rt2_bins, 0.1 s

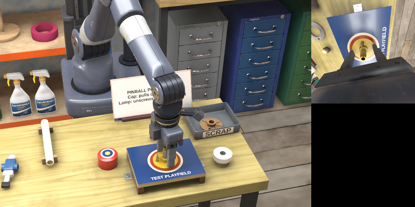R 570 145 60, -1 0 -100, 98 19 0, 57. Camera 1597 -119 1036, -78 18 -60, 21 98 2

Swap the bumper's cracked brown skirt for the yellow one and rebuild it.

0 128 128 137 128 128 128 77
